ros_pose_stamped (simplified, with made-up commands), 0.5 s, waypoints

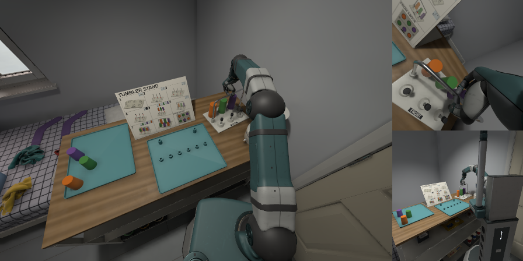R 746 121 196, -12 -35 -93, 76 57 -32, 0, tips 17 35 106, 19 52 108, 7 45 62. Base. Camera 13 188 765, 60 12 -79, 20 -98 0
pose: {position: {x: 0.7457, y: 0.1209, z: 0.1963}, orientation: {x: 0.422, y: 0.887, z: -0.188, w: 0.020}}
gripper: {position: 0.0000}
thumb: {thumb_x: 0.0169, thumb_y: 0.0345, thumb_z: 0.1061}
index: {index_x: 0.0192, index_y: 0.0523, index_z: 0.1084}
middle: {middle_x: 0.0067, middle_y: 0.0451, middle_z: 0.0623}
base: {forward: 0.0000, left: 0.0000, turn_left: 0.000}

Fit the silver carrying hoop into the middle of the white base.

pose: {position: {x: 0.7508, y: 0.1150, z: 0.1908}, orientation: {x: 0.415, y: 0.889, z: -0.193, w: 0.025}}
thumb: {thumb_x: 0.0179, thumb_y: 0.0406, thumb_z: 0.1031}
index: {index_x: 0.0222, index_y: 0.0393, index_z: 0.0974}
middle: {middle_x: 0.0066, middle_y: 0.0446, middle_z: 0.0626}
base: {forward: 0.0002, left: 0.0000, turn_left: 0.000}
